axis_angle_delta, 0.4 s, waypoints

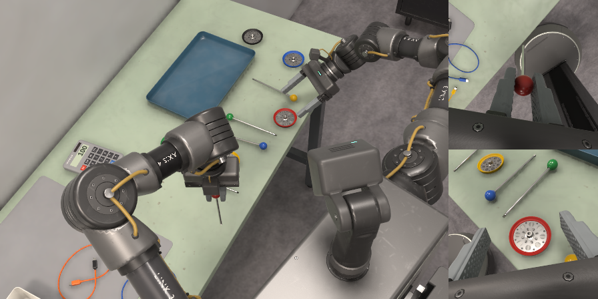R 502 -456 920, 37 75 -54, 90 -43 0, 84. L 391 -30 1097, 0 0 -100, -77 -64 0, 20. Camera -100 374 2199, 42 -38 -83, -75 -66 -7

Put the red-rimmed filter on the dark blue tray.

right position: 0.4 0.8 -1.5
left position: 0.0 0.0 0.0; rotation: -0.05 0.19 -0.98 0.1; gripper: 0.0
